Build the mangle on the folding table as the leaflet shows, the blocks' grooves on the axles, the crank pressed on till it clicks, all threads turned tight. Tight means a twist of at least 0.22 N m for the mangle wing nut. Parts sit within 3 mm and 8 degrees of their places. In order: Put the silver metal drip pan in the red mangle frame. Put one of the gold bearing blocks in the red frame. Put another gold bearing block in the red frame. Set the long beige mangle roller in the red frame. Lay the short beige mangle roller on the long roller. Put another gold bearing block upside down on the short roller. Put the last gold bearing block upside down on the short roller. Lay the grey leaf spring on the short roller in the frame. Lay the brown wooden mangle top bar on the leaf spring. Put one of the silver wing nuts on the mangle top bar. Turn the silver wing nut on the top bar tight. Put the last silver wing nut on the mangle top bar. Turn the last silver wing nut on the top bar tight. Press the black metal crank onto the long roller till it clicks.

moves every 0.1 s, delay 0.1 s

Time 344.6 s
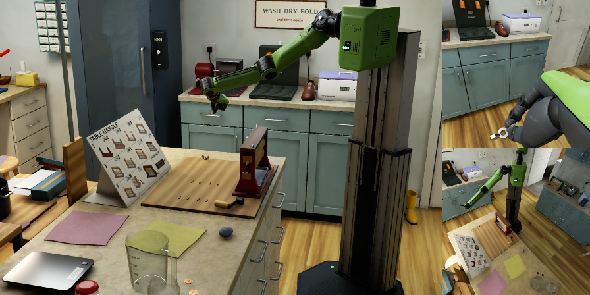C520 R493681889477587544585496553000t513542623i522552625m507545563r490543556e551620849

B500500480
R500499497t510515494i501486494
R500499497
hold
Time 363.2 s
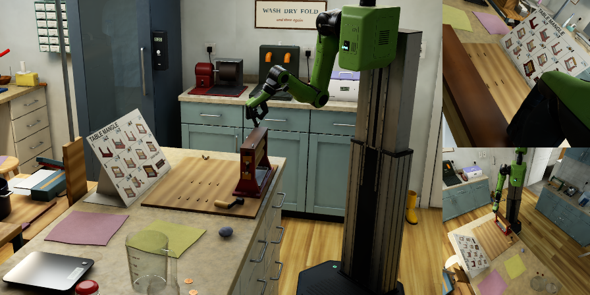C520 R530666784500600500403500474000t521544580i518544623m506543574r490540566e602650837

R496500516501506500500
R503500517501505500500i499504501
R510501515i499503501
R515500511i499503501
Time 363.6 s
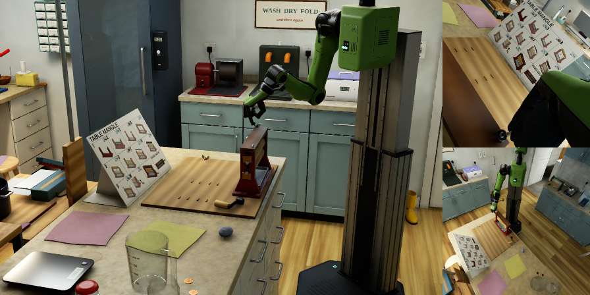C520 R530666790500600501402500481000t521544580i517550625m506543574r490540566e602648844

R517500503499497500500i500497499
R517500496499495500500i501494498
R512500489499494499500i502489496
R507500484500494499500i502491497
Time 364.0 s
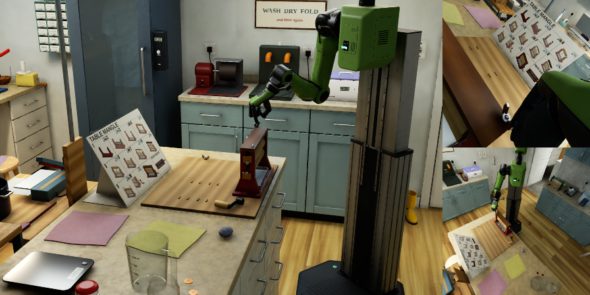C520 R537667790500600500403500475000t521544580i517551625m506543574r490540566e607648845

R500499481499495499500i502491497
R494500481499496500500i500498499
R487500486500498500500i500498499
R483500493500501500500
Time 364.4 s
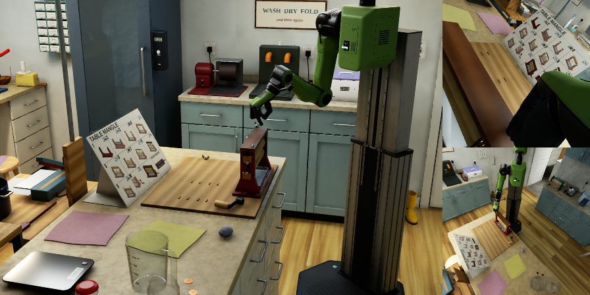C520 R535666783500600500405500470000t521544580i519540621m506543574r490540566e606650837

R482500501500504500500
R485501508500506501500
R491501514501506501500i499504502
R497500517501506501500
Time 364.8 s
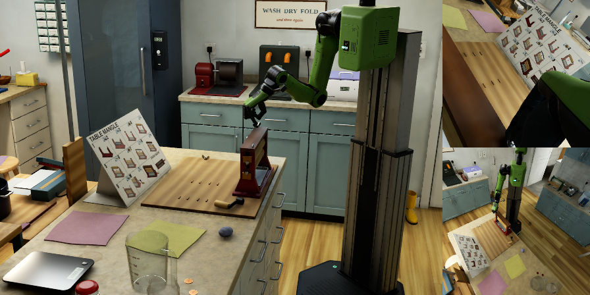C520 R529666785500600500403500477000t521544580i519537620m506543574r490540566e601649838

R503500518501505500500i499505503
R509501517501503500500i499505502
R511502514
R512505512501499499500i499504501
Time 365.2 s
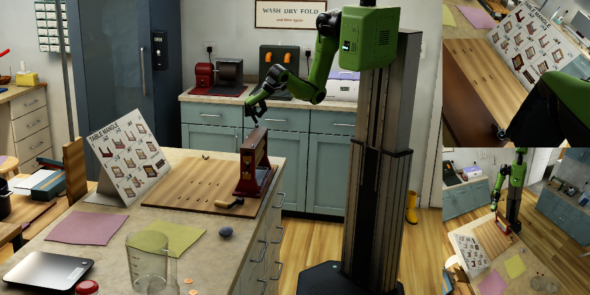C520 R531665789499600500402499482000t521544580i519541621m506543574r490540566e602648845

R512506509501498499500i499503501
R512506508501497499500i499502501
R512507505501496498500i500501501
R511507502i501494498
